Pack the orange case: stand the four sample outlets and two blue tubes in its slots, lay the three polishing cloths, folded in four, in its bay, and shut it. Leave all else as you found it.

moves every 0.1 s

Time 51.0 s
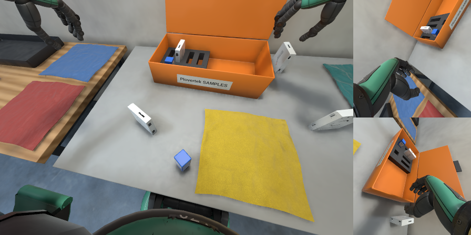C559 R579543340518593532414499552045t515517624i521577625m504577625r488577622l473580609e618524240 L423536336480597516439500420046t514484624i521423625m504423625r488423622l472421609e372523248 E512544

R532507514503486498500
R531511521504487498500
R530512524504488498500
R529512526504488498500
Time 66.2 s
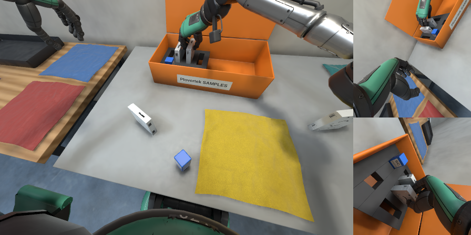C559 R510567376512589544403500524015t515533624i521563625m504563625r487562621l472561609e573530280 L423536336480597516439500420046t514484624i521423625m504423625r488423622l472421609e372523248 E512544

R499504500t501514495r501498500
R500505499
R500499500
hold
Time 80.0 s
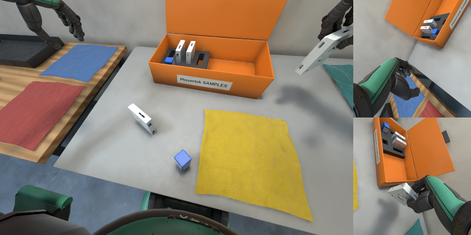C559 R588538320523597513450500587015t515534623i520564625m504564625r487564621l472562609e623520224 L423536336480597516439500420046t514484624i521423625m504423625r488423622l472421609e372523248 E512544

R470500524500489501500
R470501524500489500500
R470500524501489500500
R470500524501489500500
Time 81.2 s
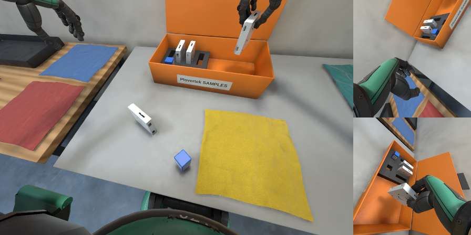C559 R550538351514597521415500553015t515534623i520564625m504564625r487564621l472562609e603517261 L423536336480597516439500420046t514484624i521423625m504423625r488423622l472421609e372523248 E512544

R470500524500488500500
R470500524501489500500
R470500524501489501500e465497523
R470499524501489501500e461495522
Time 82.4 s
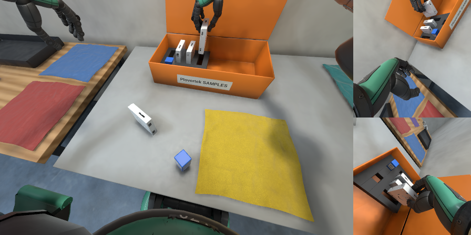C559 R522551373505597524402500521015t515534623i520564625m504564625r487564621l472562609e566521282 L423536336480597516439500420046t514484624i521423625m504423625r488423622l472421609e372523248 E512544

R500521499
R500513499
R500506500
R500502500
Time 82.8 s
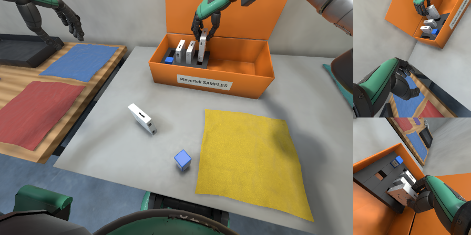C559 R523557373505597525402500521015t515534623i520564625m504564625r487564621l472562609e569524281 L423536336480597516439500420046t514484624i521423625m504423625r488423622l472421609e372523248 E512544

hold
hold
hold
R500500499
R500501499500501500500
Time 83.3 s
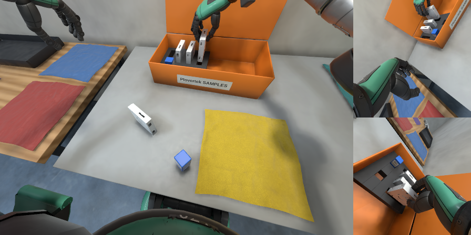C559 R522558373505597525402500521015t515534623i520564625m504564625r487564621l472562609e569525281 L423536336480597516439500420046t514484624i521423625m504423625r488423622l472421609e372523248 E512544

R500503499t501513496r500498499
R500504500500502500500
R500504500
R500503499501502501500
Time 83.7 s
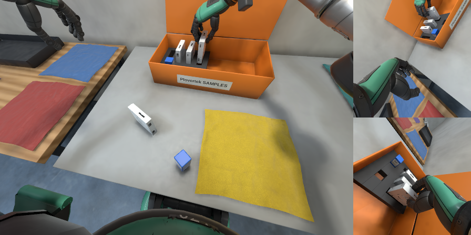C559 R522559373506597525403500523015t515534623i520564625m504564625r487563621l472562609e570526281 L423536336480597516439500420046t514484624i521423625m504423625r488423622l472421609e372523248 E512544

R500502499e507499499
hold
hold
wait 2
R500501499
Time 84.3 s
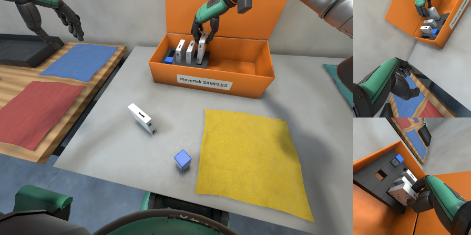C559 R522560373505597525403499524015t515534623i520564625m504564625r487563621l472562609e572525281 L423536336480597516439500420046t514484624i521423625m504423625r488423622l472421609e372523248 E512544

hold
R500501499
R500501500
R501502500
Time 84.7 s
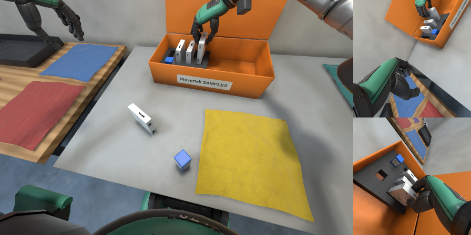C559 R522560373505597525403499524015t515534623i520564625m504564625r487563621l472562609e572526281 L423536336480597516439500420046t514484624i521423625m504423625r488423622l472421609e372523248 E512544

R501502500i500490497m499498500r501499500
hold
R500501499
R500501499
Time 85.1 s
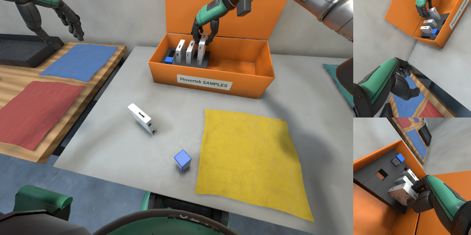C559 R522561373505597525403499524015t515534623i521564625m503564625r488564621l472562609e572526280 L423536336480597516439500420046t514484624i521423625m504423625r488423622l472421609e372523248 E512544

R500502500
R500501500
R500501500
R500502499
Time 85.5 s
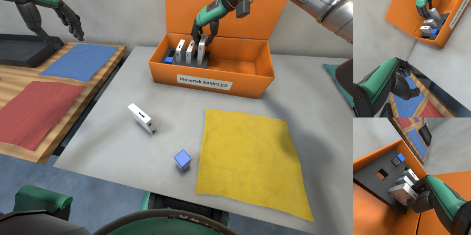C559 R522562373505597525403499524015t515534623i521564625m503564625r488564621l472562609e572526280 L423536336480597516439500420046t514484624i521423625m504423625r488423622l472421609e372523248 E512544

R500504500
R500505500
R500505500
R500505499
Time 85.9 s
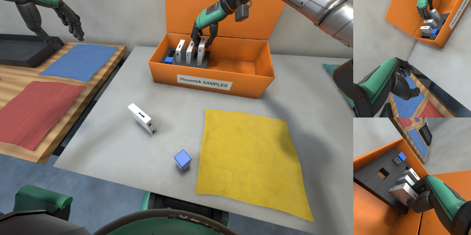C559 R522564373505597525403499524015t515534623i521564625m503564625r488564621l472562609e572528280 L423536336480597516439500420046t514484624i521423625m504423625r488423622l472421609e372523248 E512544

R500505499
R500505500
R499504500
R499504500
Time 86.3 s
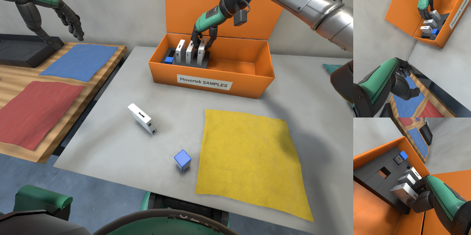C559 R522566373505597525403499524015t515534623i521564625m503564625r488564621l472562609e572529280 L423536336480597516439500420046t514484624i521423625m504423625r488423622l472421609e372523248 E512544

R500504499
R500505499
R500505500
R499503500
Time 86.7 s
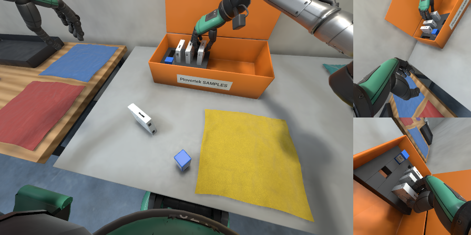C559 R522568373505597525403499524015t515534623i521564625m503564625r488564621l472562609e573530280 L423536336480597516439500420046t514484624i521423625m504423625r488423622l472421609e372523248 E512544

hold
R500500500
hold
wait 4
R499499499t500511497i500492498
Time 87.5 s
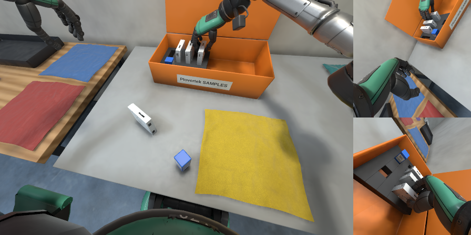C559 R522568373505597525403498524015t515534624i521564625m503564625r488564621l472562609e573530280 L423536336480597516439500420046t514484624i521423625m504423625r488423622l472421609e372523248 E512544

R500499499t500504499i500497499m500499500r500499500
Rt500499500i500501500m500501500r500501500
R501499499m500502500r500502500l500502500
Rt500499500i500502500m500502500r500503500l500503500
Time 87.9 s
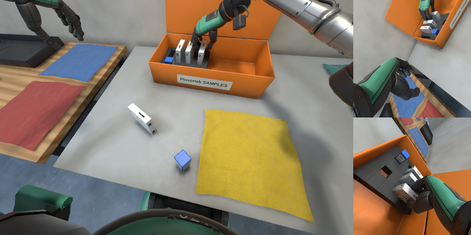C559 R523568373505597525403499524019t515532624i521566625m503565625r488565621l472563609e573530280 L423536336480597516439500420046t514484624i521423625m504423625r488423622l472421609e372523248 E512544

Rt500498500i500502500m500503500r500503500l500503500
R500499500i500502500m500503500l500503500
Rm500503500
R499496500i500499500m500503500l500501500
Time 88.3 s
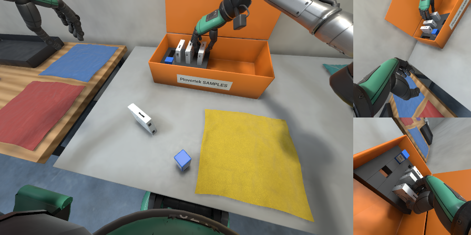C559 R523568373505597525403499524022t515530624i521568625m503567625r488567621l472566609e573530280 L423536336480597516439500420046t514484624i521423625m504423625r488423622l472421609e372523248 E512544

R499493500m500503500
R499489500
R500486500i500499500
R501482500m500499500
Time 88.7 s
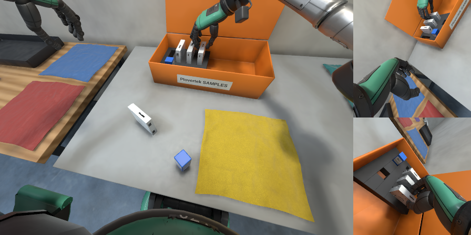C559 R522564373505597525403499524023t515530624i521566625m503570625r488567621l472566609e573528280 L423536336480597516439500420046t514484624i521423625m504423625r488423622l472421609e372523248 E512544

R501480500t500498500l500501500
R500478500l500503500
R500477500t500497500i500501500r500501500l500504500
R500484499m501500500
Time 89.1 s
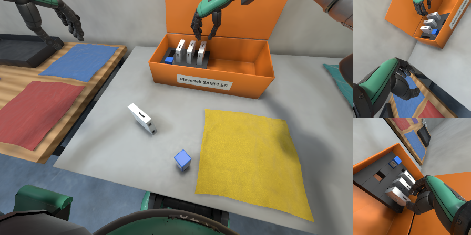C559 R523555373505597525403499524025t515527624i521566625m503568625r488568621l472570609e571524281 L423536336480597516439500420046t514484624i521423625m504423625r488423622l472421609e372523248 E512544

hold
R500499500i500501500
Rt500499500r499500500
hold
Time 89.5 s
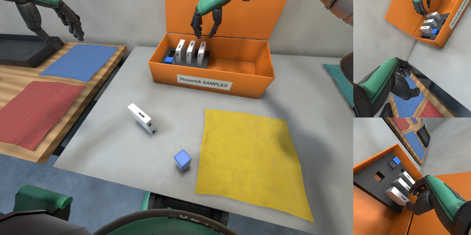C559 R523554373505597525403499524027t515526624i521567625m504568625r488568621l472570609e571523281 L423536336480597516439500420046t514484624i521423625m504423625r488423622l472421609e372523248 E512544

R500498498t500498500i500502500m500501500r500502500l500502500
R499495494r500502500
R498491489t501496500i500504500m500504500r500504500l500504500
R497488483m500503500
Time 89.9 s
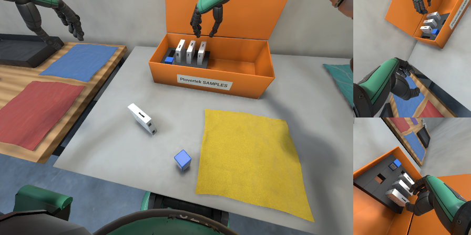C559 R522553371505597525403499524031t515524624i521570625m504570625r487571621l472573609e573523280 L423536336480597516439500420046t514484624i521423625m504423625r488423622l472421609e372523248 E512544

R496488476499502500500t500496500i500504500m500504500r500503500l500503500e525494491
R494490468497506501500i500502500m500502500r500502500
R492495463496510502500t500497500i500502500m500502500r500502500l500502500
R491499461496511502500
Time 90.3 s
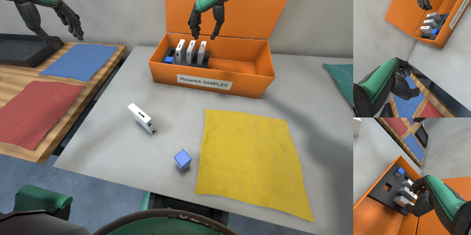C559 R519549357506597522406498533039t515520624i521574625m504574625r487574621l472576609e585521275 L423536336480597516439500420046t514484624i521423625m504423625r488423622l472421609e372523248 E512544

R490501460495511503500t500498500i500502500m500502500r500502500l500503500
R490502460495511503500e523495485
R491502460495512503500t500498500i500502500m500502500r500503500l500502500
R491502460495512502500i500502500r500502500
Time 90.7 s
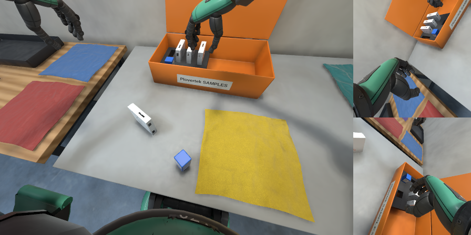C559 R515550341505599515412497548043t515518624i521576625m504576625r487577621l472579609e595520269 L423536336480597516439500420046t514484624i521423625m504423625r488423622l472421609e372523248 E512544

R491502460495512502500t500497500i500502500m500502500r500502500l500502500
R490502460495511502500i500502500m500502500
R490502460495511502500t500497500i500502500m500503500r500502500l500502500e511492489
R491501460495511502500m500502500
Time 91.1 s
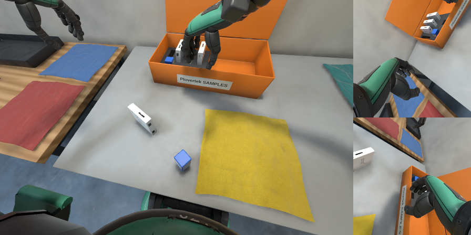C559 R511551324504600509421498561048t515515624i521578625m504579625r487579621l472581609e600518264 L423536336480597516439500420046t514484624i521423625m504423625r488423622l472421609e372523248 E512544

R491501460496512502500t500498500i500502500m500502500r500503500l500502500
R491502460496512503500r500502500
R491502463496511503500t500498500i500502500m500502500r500502500l501502500
R493502468496509502500m500501500
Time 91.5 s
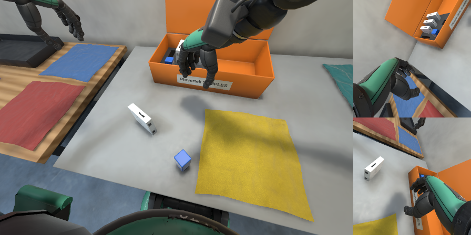C559 R508552309501600503432498573052t515513624i521580625m504581625r487581621l472583609e604516260 L423536336480597516439500420046t514484624i521423625m504423625r488423622l472421609e372523248 E512544

R494501474496507501500m500501500l500501500e501492497
R496500481497506501500i500501500
R497500489
R499500495
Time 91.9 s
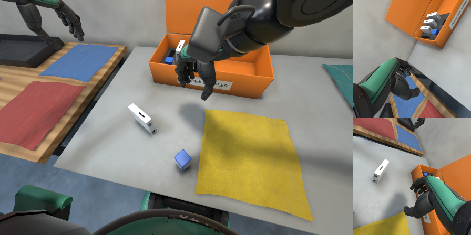C559 R506552302500600500437500578054t515513624i521581625m504581625r487581621l472583609e604514260 L423536336480597516439500420046t514484624i521423625m504423625r488423622l472421609e372523248 E512544

hold
hold
hold
B496500500
B485500500
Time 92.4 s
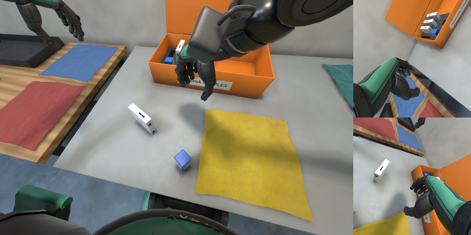C559 R506552302500600500437500577054t515513624i521581625m504581625r487581621l472583609e604514259 L423536336480597516439500420046t514484624i521423625m504423625r488423622l472421609e372523247 E512544

B469500500
B454500500
B443500500
B440500499
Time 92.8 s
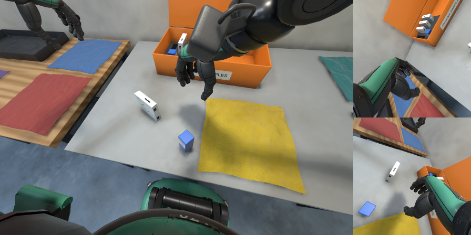C559 R506552302500600500437500577054t515513624i521581625m504581625r487581621l472583609e604514259 L423536336480597516439500420046t514484624i521423625m504423625r488423622l472421609e372523248 E512544

B443499499
B453499500
B467500500
B484500500
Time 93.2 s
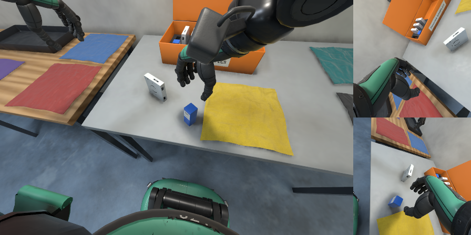C559 R506552302500600500437500577054t515513624i521581625m504581625r487581621l472583609e604514261 L423536336480597516439501420046t514484624i521423625m504423625r488423622l472421609e372523249 E512544

hold
hold
hold
hold
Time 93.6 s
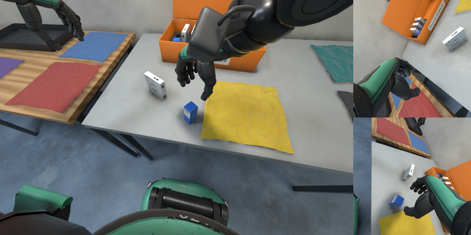C559 R506553302500600499437500577054t515513624i521581625m504581625r487581621l472583609e604514259 L423536336480597515439500420046t514484624i521423625m504423625r488423622l472421609e371522247 E512544

hold
hold
hold
hold
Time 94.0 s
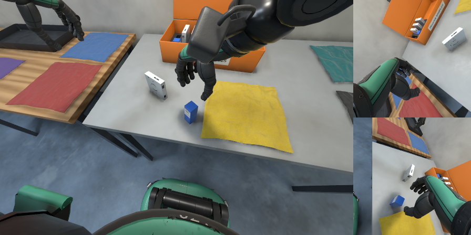C559 R506552302500600500437500577054t515513624i521581625m504581625r487581621l472583609e604514260 L423536336480597516439500420046t514484624i521423625m504423625r488423622l472421609e372523248 E512544

hold
hold
R499508499
R499517499
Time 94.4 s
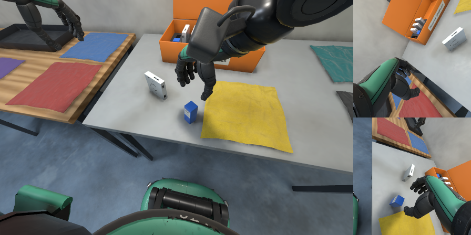C559 R506552302500600500437500577054t515513624i521581625m504581625r487581621l472583609e604514260 L423536336480597516439500420046t514484624i521423625m504423625r488423622l472421609e372523248 E512544

R499522498
R499520499
R499512499
hold
